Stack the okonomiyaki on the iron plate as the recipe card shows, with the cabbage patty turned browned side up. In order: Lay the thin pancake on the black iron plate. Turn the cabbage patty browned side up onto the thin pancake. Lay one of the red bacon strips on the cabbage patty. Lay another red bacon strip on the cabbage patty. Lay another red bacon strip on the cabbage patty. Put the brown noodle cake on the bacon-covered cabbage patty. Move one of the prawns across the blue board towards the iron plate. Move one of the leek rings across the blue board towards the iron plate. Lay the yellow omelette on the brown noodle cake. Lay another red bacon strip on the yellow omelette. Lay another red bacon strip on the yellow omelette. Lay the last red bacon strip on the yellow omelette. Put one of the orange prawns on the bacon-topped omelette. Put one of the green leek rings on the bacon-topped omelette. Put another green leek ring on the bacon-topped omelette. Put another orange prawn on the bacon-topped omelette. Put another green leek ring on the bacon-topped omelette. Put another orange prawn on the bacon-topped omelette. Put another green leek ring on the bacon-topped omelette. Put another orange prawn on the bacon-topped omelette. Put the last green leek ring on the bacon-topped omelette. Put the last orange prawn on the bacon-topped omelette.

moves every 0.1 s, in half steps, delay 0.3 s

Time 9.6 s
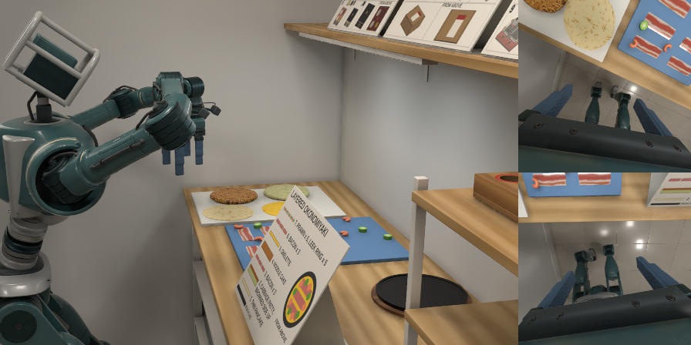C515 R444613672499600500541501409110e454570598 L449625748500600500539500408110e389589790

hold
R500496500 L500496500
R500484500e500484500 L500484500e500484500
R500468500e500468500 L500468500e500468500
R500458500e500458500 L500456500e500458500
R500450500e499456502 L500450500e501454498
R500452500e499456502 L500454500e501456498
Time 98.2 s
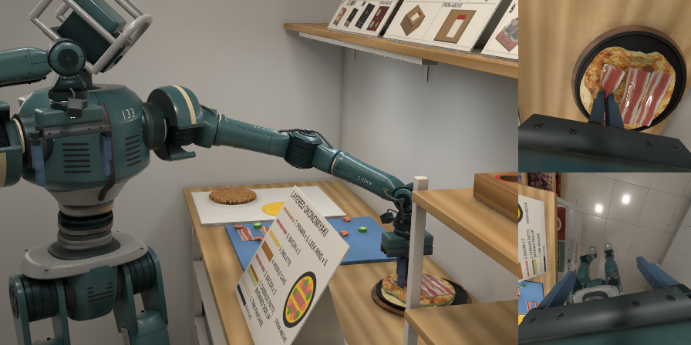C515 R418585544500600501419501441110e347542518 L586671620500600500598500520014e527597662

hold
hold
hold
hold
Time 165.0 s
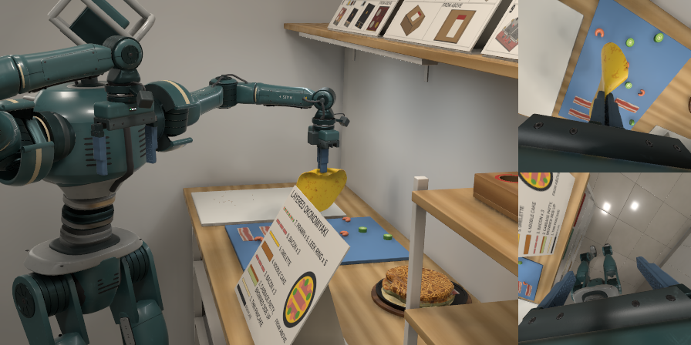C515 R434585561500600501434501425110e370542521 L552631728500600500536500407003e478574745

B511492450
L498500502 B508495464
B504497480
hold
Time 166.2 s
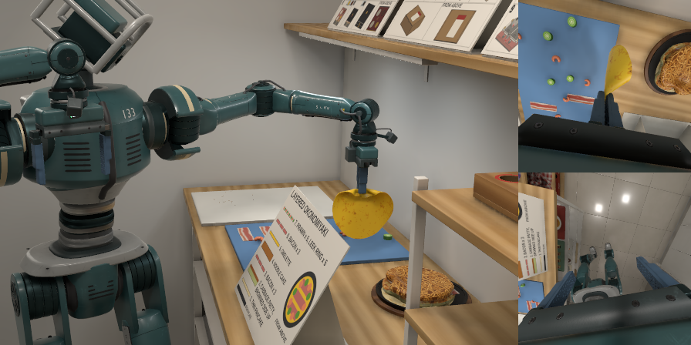C515 R417585547500600501419501441110e346542521 L568631684500600500515500401003e500574716

hold
hold
hold
hold
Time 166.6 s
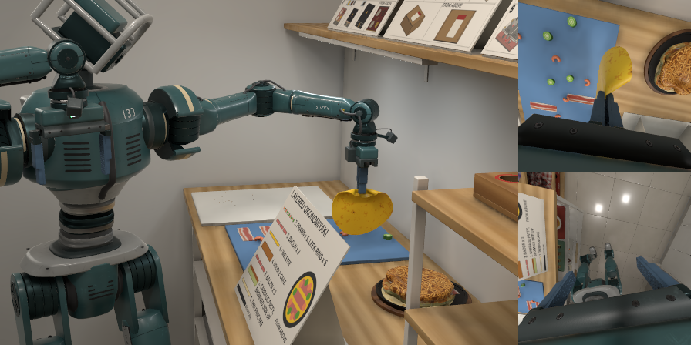C515 R417585547500600501419501441110e346542521 L568631684500600500515500401003e500574716

hold
hold
hold
hold
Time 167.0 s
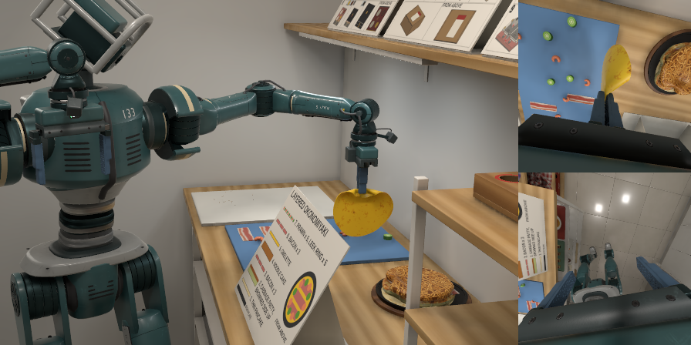C515 R417585547500600501419501441110e346542521 L568631684500600500515500401003e500574716

hold
hold
hold
hold
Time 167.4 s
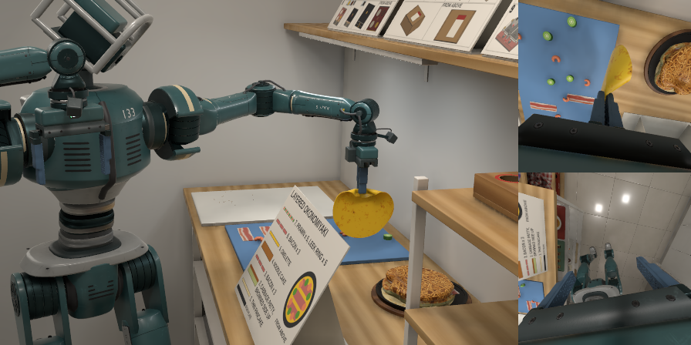C515 R417585547500600501419501441110e346542521 L568631684500600500515500401003e500574716

hold
hold
hold
hold
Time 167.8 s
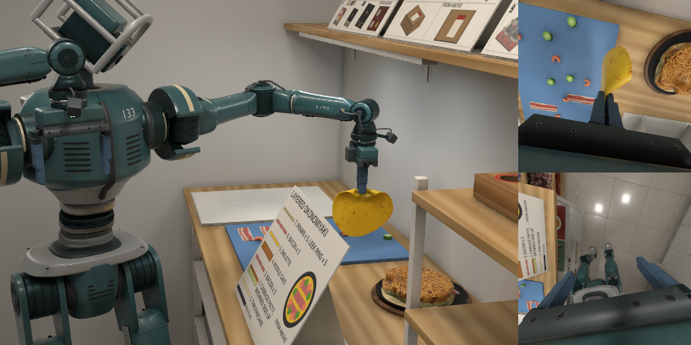C515 R417585547500600501419501441110e346542521 L568631684500600500515500401003e500574716

hold
hold
hold
hold
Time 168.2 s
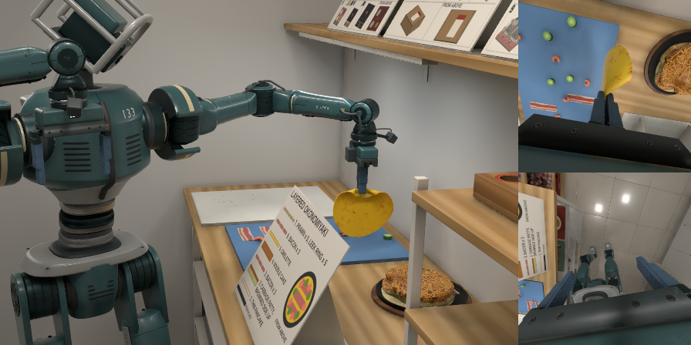C515 R417585547500600501419501441110e346542521 L568631684500600500515500401003e500574716

L518502478500502496500
L536504452500506494500
L551504434500508492500
L557504426502508490500
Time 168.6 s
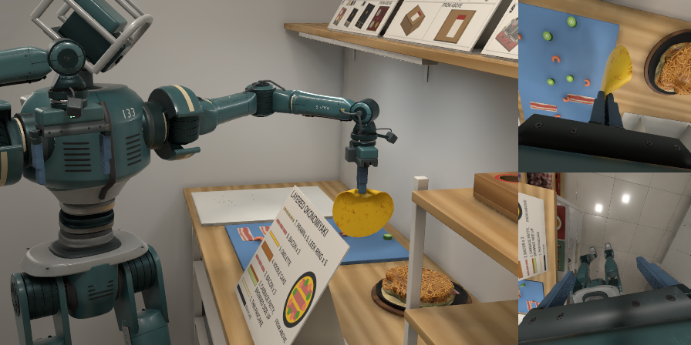C515 R417585547500600501419501441110e346542521 L569631682501600500514500401003e502574715

L559506422502508488500
L559506422500508488500
L557506424500508490500
L551510426502506490500
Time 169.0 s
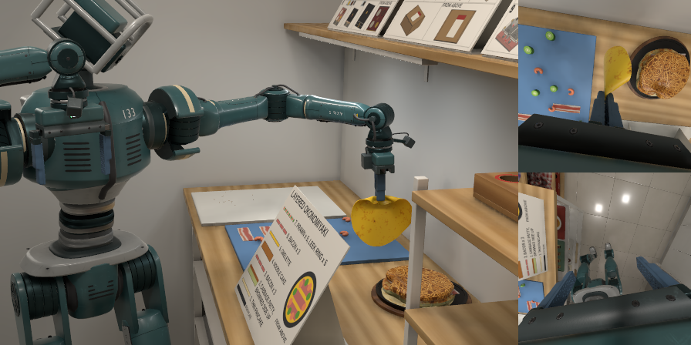C515 R417585547500600501419501441110e346542521 L582632666508600501508500400003e512577704

L537518432504504492500
L526528440506504494500
L514534450506502498500
L504538458506500500500
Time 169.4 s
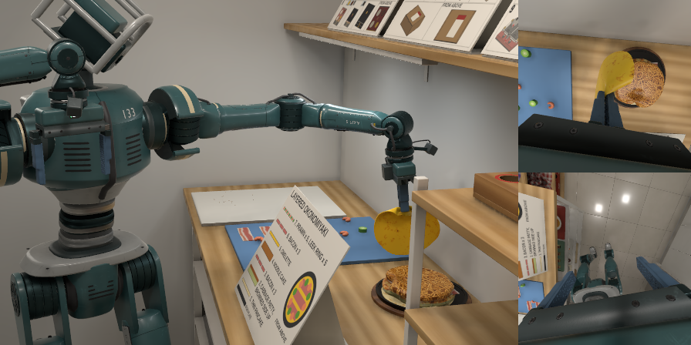C515 R417585547500600501419501441110e346542521 L593635650515599501504501400003e522580690

L500538462506500498500
L500540460504500498500e512508466
L500542460504500500500
L502540460504500500500
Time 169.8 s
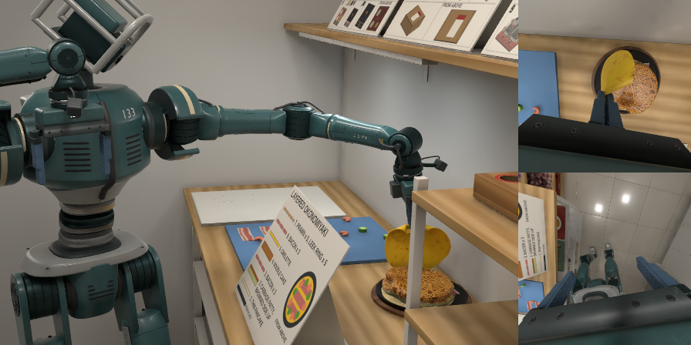C515 R417585547500600501419501441110e346542521 L594643640516599506503506400003e525584681

L502540460
L500538460
L500538456
L500536454496500500500
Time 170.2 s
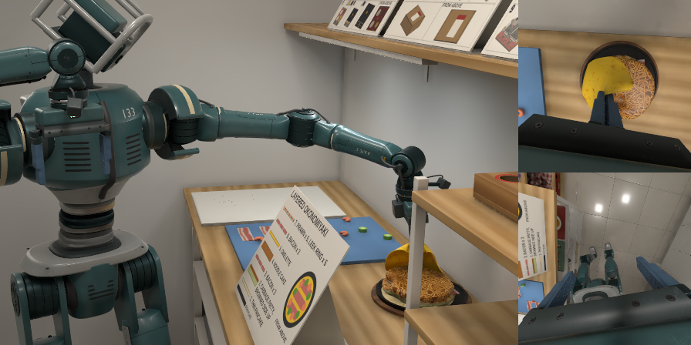C515 R417585547500600501419501441110e346542521 L595652631516598509503508400003e527587671

L502534450492500500500
L502530452490502500500
L500528464490502498500
L500524480492500498500
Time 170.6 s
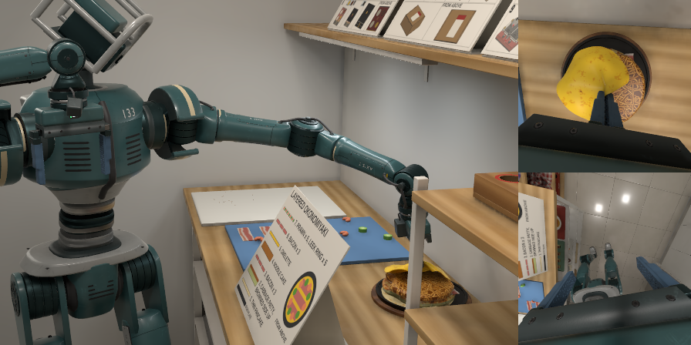C515 R417585547500600501419501441110e346542521 L595660620516599506503506400003e528591662

L500514490
hold
hold
hold
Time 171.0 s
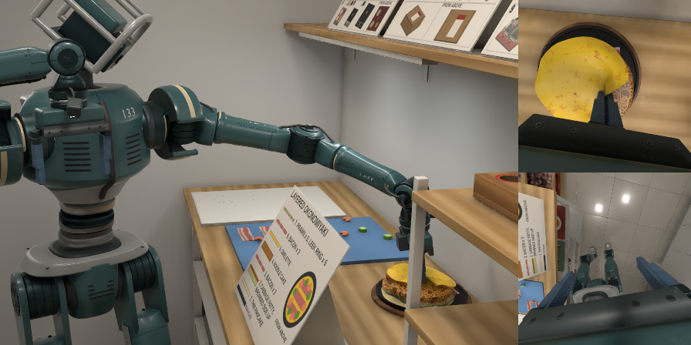C515 R417585547500600501419501441110e346542521 L595665615516599501503500400003e528593659

hold
hold
L500500502
hold
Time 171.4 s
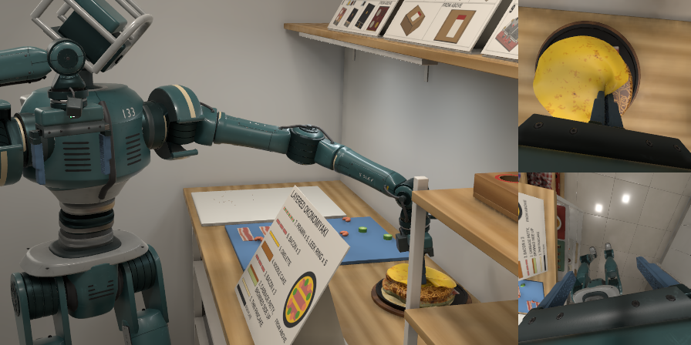C515 R417585547500600501419501441110e346542521 L595665615516599501503500400003e528593659

hold
L500502500
hold
hold
